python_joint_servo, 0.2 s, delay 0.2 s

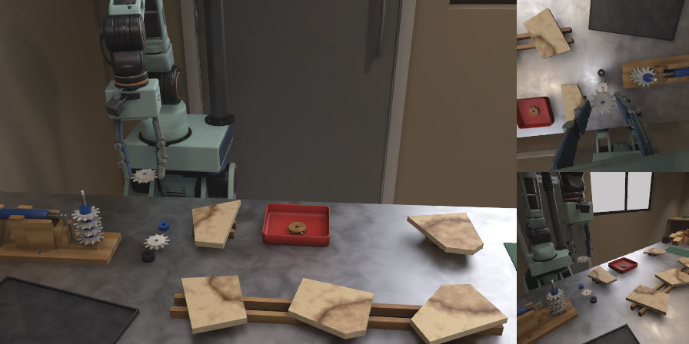R joints -3 8 9 104 -1 68 2, 445 86 199, 1 1 -100, 18 -98 -1, 55. Torso joints 301. Camera 1420 468 743, -87 -13 -48, -14 99 -2
arm.servo_j([-0.060, 0.143, 0.153, 1.811, -0.016, 1.182, 0.036])
arm.gripper.move(0.055)
torso.move(0.301)

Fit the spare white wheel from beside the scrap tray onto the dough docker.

arm.servo_j([0.073, 0.187, 0.056, 1.759, -0.013, 1.191, -0.114])
arm.gripper.move(0.046)
